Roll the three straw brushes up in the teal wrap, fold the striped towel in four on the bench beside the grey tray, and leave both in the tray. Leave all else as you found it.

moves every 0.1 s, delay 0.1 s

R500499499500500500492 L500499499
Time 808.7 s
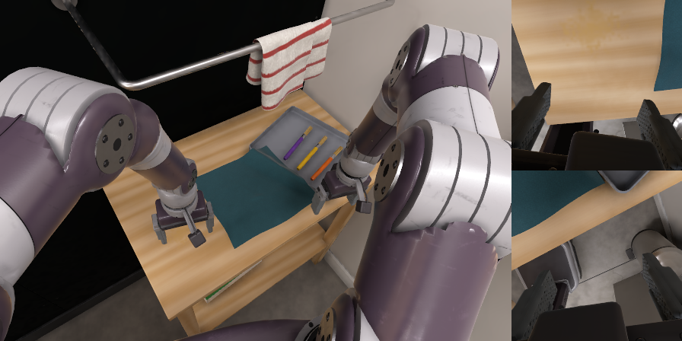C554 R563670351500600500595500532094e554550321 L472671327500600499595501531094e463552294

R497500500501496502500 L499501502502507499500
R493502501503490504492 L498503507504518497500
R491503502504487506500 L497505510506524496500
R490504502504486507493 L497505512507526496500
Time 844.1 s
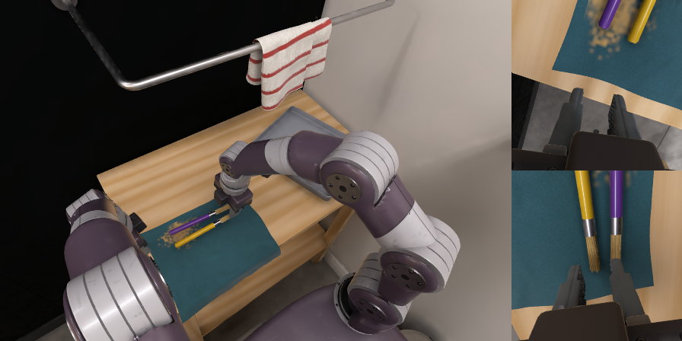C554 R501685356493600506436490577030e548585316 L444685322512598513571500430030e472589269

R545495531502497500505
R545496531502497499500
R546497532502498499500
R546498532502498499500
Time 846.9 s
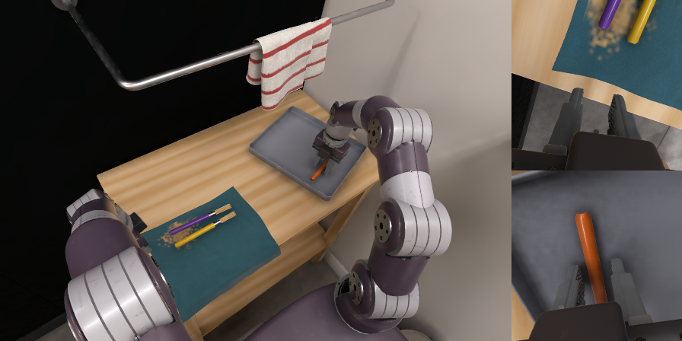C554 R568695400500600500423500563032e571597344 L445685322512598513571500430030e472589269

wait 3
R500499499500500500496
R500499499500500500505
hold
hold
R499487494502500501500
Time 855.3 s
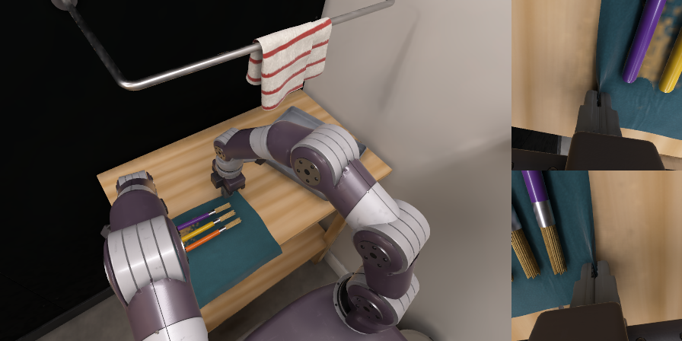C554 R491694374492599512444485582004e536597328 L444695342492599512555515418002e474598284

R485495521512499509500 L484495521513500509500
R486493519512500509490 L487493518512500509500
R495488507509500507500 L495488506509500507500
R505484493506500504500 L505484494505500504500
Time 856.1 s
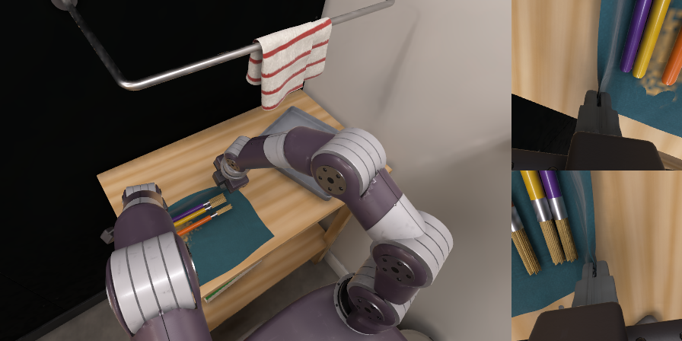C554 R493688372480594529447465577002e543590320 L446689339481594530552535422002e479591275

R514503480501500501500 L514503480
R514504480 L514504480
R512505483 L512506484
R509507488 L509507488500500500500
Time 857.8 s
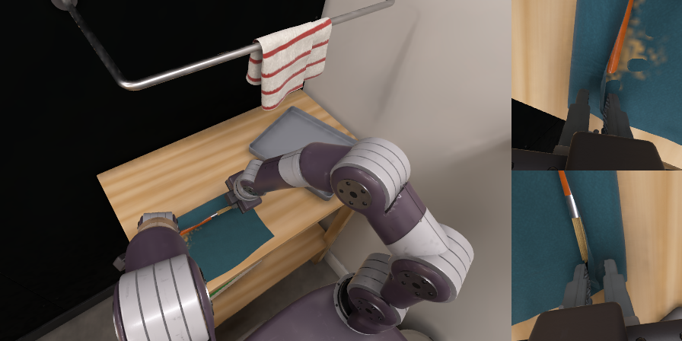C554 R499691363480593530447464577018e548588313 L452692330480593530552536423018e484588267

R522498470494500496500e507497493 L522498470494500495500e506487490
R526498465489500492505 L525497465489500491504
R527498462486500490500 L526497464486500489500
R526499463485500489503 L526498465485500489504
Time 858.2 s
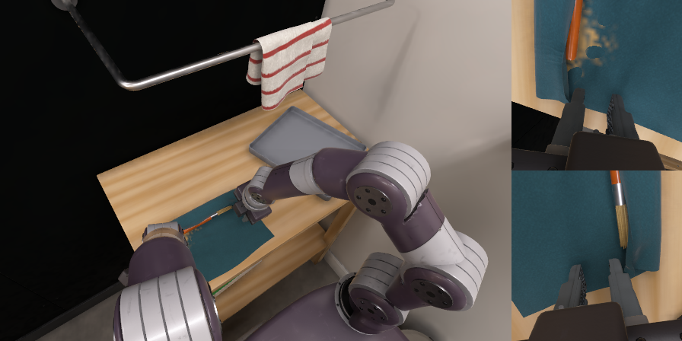C554 R510691347489598516445480581027e553583308 L463691315490598517555520419026e486583262

R523498467487500490500 L523497468487500490500
R519498472489500491500 L519497473489500492500
R512498483493500495500 L512498484493500495500
R504499494497500498500
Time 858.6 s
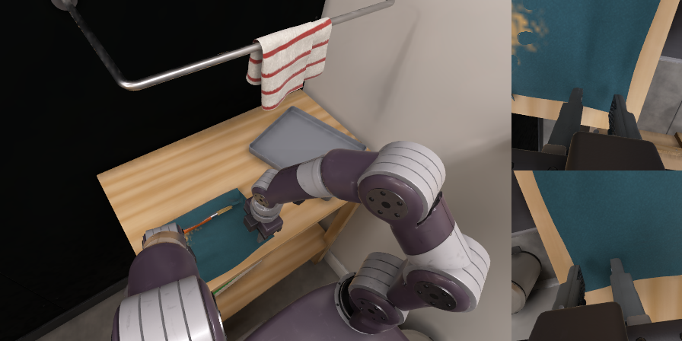C554 R517690336500600501444499583030e554582307 L470690304500600502556502417030e487581260

hold
hold
hold
hold
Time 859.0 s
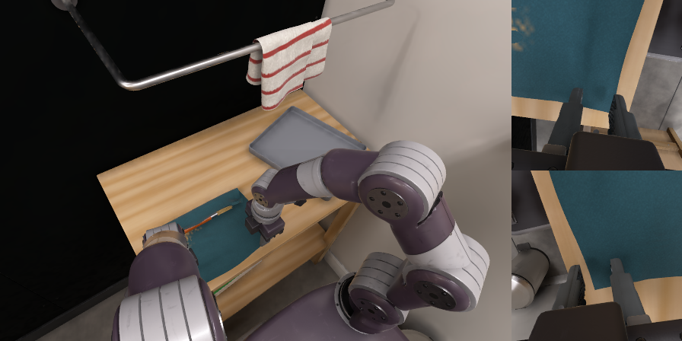C554 R517690336500600500444500583030e554582307 L470691304500600501556501417030e487581260

R503507501 L506508496
R505514502e497504503 L510517494e499502511
R504516501 L507519496
R501514501e488502510 L503515499e498503506
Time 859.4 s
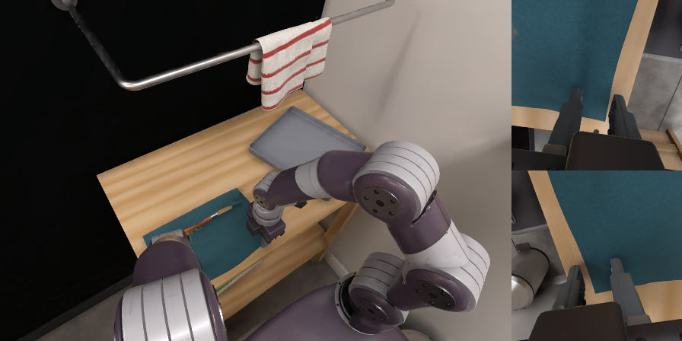C554 R518695336500600500444500583030e552584309 L473696302500600501556500417030e486582264

R501509500 L501508499
hold
L501502499
L501502499499500500500
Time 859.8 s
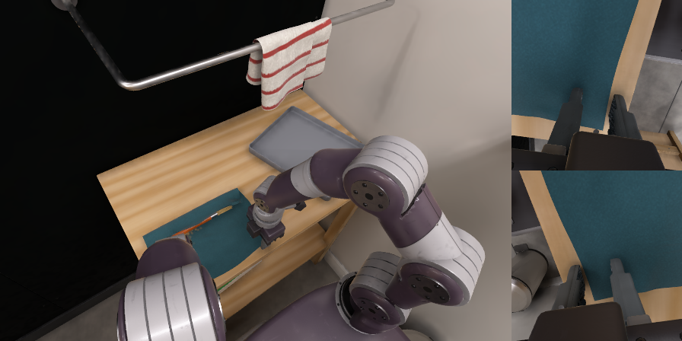C554 R518697336500600501444499583030e550583311 L473698302500600501556501417030e486583265

hold
hold
R499501501499500500490 L499502501500500499489
R498501503499500500490 L498502503500500499479
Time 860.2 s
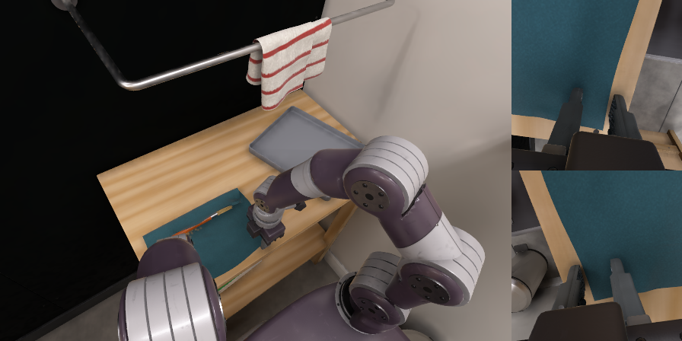C554 R518697337500600501444499583021e550584311 L473698302500600501556501417023e486583265

R497501504500500499490 L497502504
R496501505500500499490 L497502504499500500495
R497501505500500500495 L496502505
R497501505500500500495 L496502505
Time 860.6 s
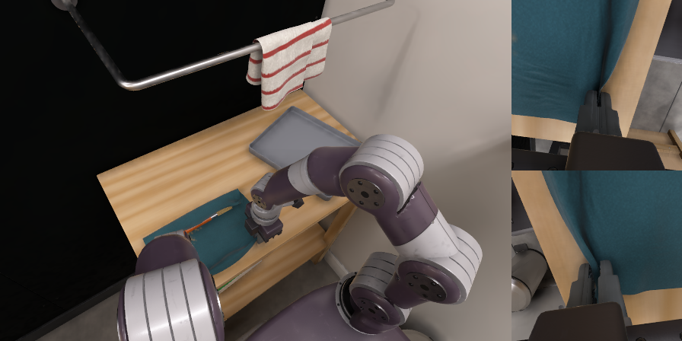C554 R517697339500600500444500583007e549584312 L472698304500600500556501417002e486584266

hold
hold
R499501500
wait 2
R498495502501500501500 L499495502501500500500
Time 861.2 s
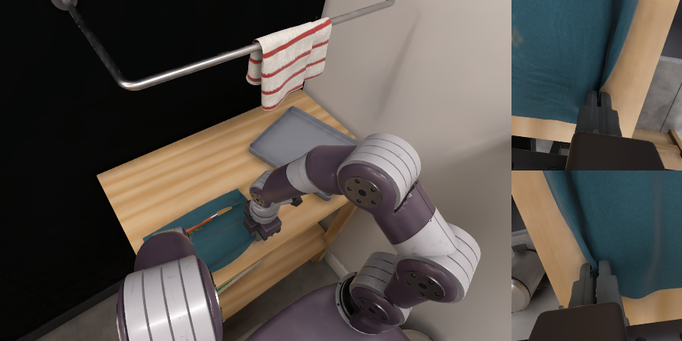C554 R517697339500600500444500583007e548584313 L471698305500600500556501417002e485584267

R497484505502500502500 L497485504503500501500
R492473511504500503500 L492473511504500503500
R486465518505500503500 L486465519504500504500
R480465526505500503500 L481464527505500504500
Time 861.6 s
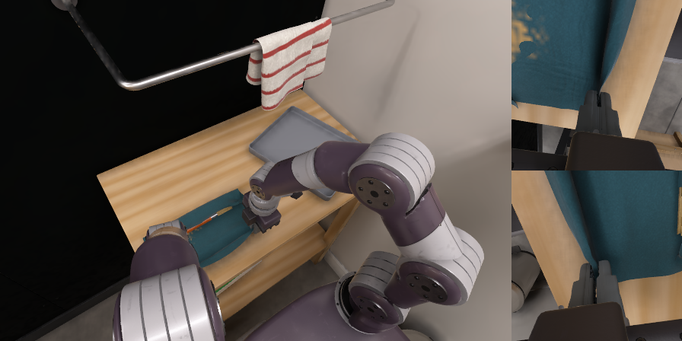C554 R512685346496600507444492582007e552581309 L467686312496600507556508417002e487580262

R476469532505500504500 L477468532506500504500
R474477537506500505500 L473477536506500504500
R472486539507500505500 L471486538507500505500
R472497539508500505500 L472497539508500506500
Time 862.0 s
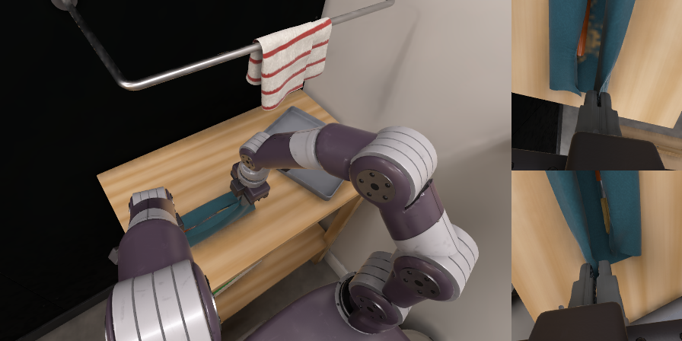C554 R502676360490599514444483581007e550581313 L457678326491598515555517418002e484580266

R472508538509500506500 L472508539508500506500
R474517535508500506500 L474516535508500506500
R478522530508500506500 L478521530508500506500
R482523525508500505500 L482523525507500505500
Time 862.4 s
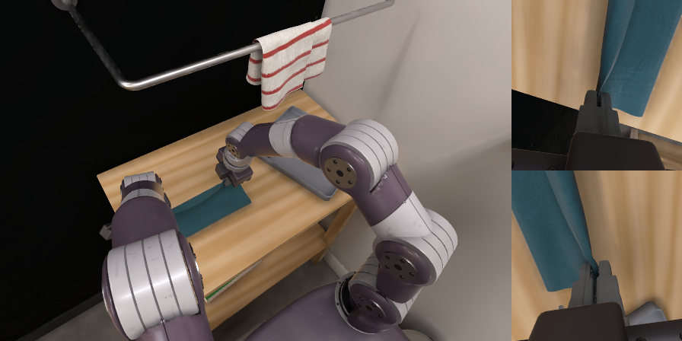C554 R491683376483595525446470579007e542588322 L446684342483595525553530421002e479587276

R485523520507500505500 L485524521507500505500
R488522516505500504500 L488522517506500505500
R491518512504500504500 L492518512505500504500
R495512507503500503500 L495512507
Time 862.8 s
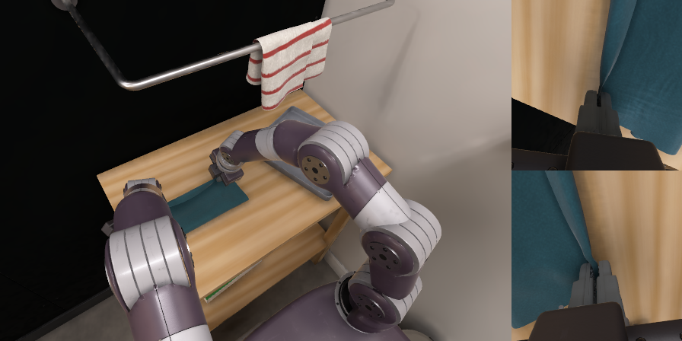C554 R486693384478592532448461576007e537595328 L440694350478592533551540424002e476595283

R498506503502500501511 L498506503502500501516
hold
hold
hold
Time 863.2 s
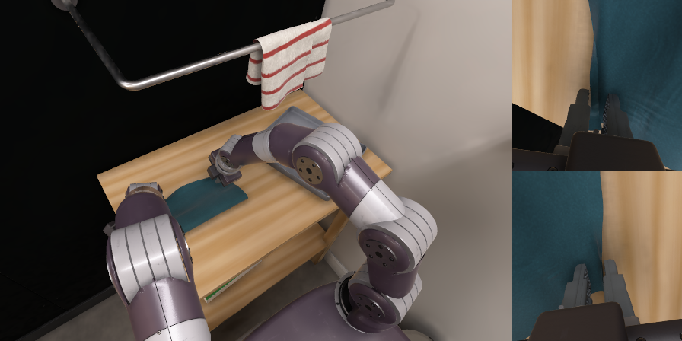C554 R485694385478591534448460575018e536596328 L440695351477591534551541424018e475596284

hold
hold
hold
hold
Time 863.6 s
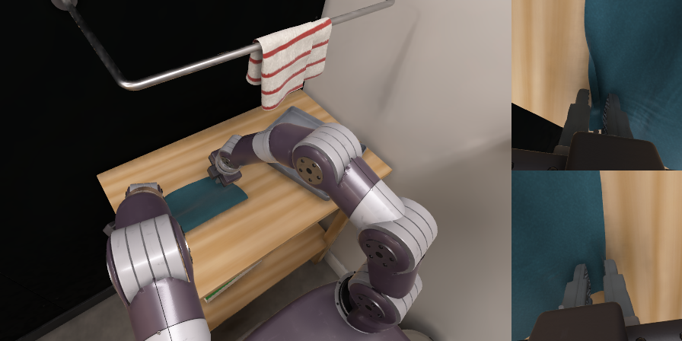C554 R485694385478591534448460575018e536596328 L440695351477591534551541424018e475596284

hold
hold
hold
hold
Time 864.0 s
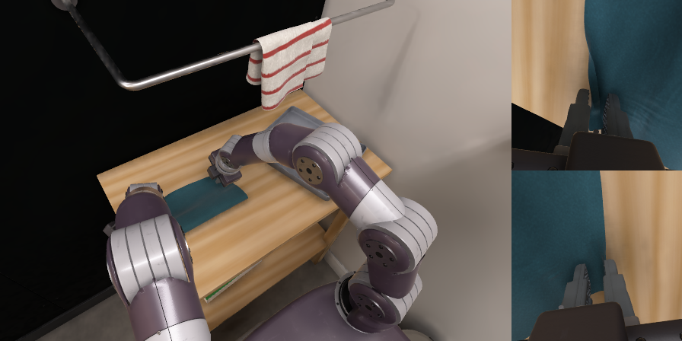C554 R485694385478591534448460575018e536596328 L440695351477591534551541424018e475596284

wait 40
R493494501 L493494501
R486489499500500500506 L486487500500500500503
R485484487498499501500 L486480488
R487482472495499502518 L491475473500500500507
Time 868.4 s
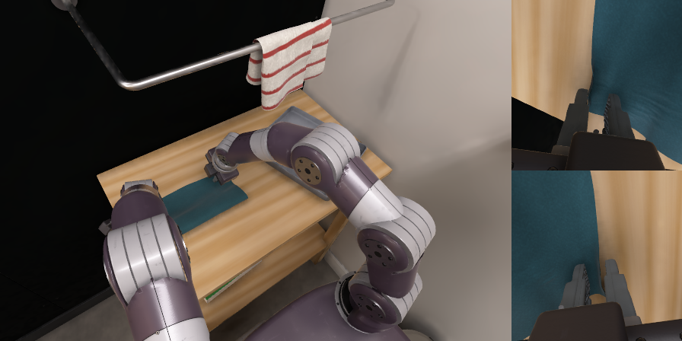C554 R481691385478592533448460576024e535595327 L436691351477591534551541424021e474593282

R490486458491498503500 L496475461499499500500
R491493449486497503518 L499479454498498499507
R491497446483497502500 L500482451498497499500
R490498448483497502512 L500484453498497499505
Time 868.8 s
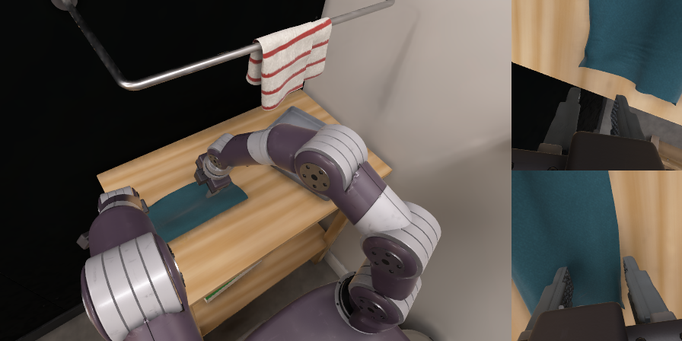C554 R476686366473595518447470579060e536590321 L434682334477592533553540425035e476584268

R492498454485497501500 L501486458498497499500
R494498463488497500500 L501488466
R497499478492498500500 L501492480
L501497493499499500500
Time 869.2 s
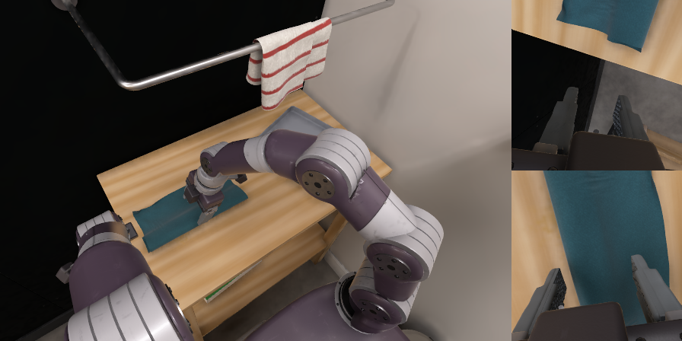C554 R472686349471596499444484582072e535590318 L433676318477592531556538426040e480579257

R500500499
hold
hold
hold
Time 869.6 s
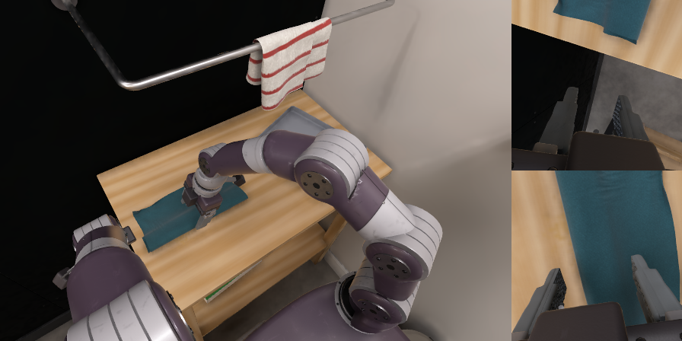C554 R472686348471596497444486582072e535590318 L433676317477593530556538426040e480579257

hold
R501499500 L502498499
hold
hold
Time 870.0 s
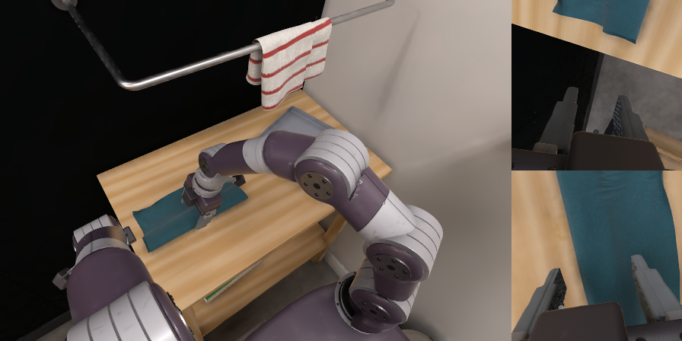C554 R472686348471596497444486582072e535590318 L434676317477593530556538426040e480579257

hold
R499507502494500496500
R497516504489500492500
R498520504492500494500
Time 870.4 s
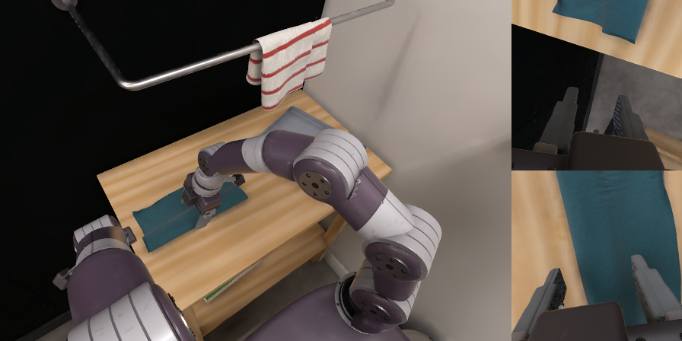C554 R471689349477597489444496582072e531594323 L434676317477593530556538426040e480579257

R500519501496500497500
R501512499
R501505499500500500475
R499501503501500501500
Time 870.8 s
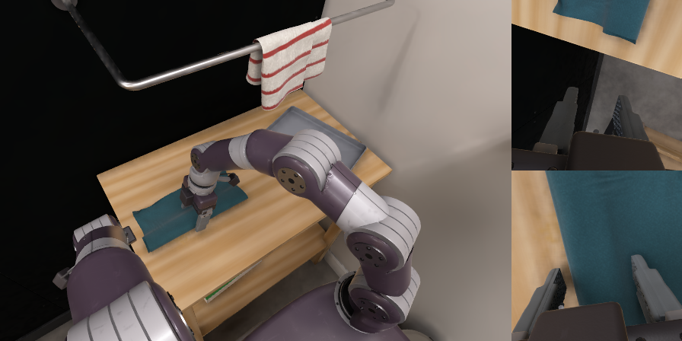C554 R471695349479597485443501582072e528598325 L434676317477593530556538426040e481579257

R496500507501500501461
R495500508500500500500
R495500507
R497501505
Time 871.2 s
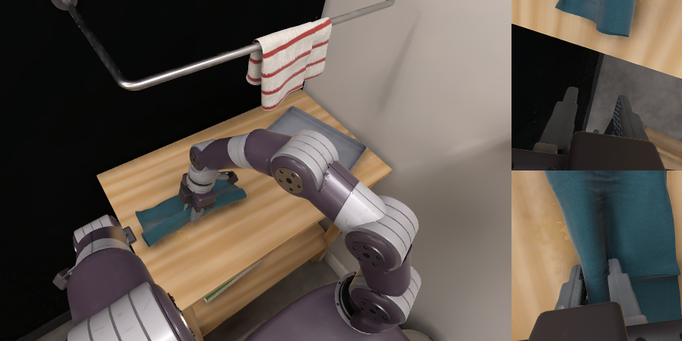C554 R469695353479597485443500582026e527600327 L434676317477593530556538426040e480579257

R499502502500500500495
hold
R501501500501500501490
hold
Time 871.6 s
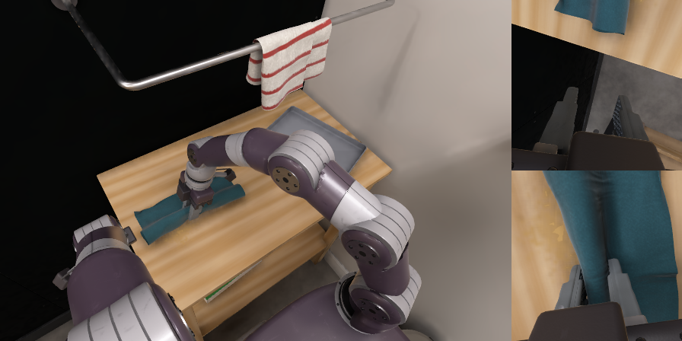C554 R468694353479597486443500582021e527600327 L434676317477593530556538426040e480579257

R501502499500500500490
R501503499500500500490
R501504500500500500490
R501504500500500500490
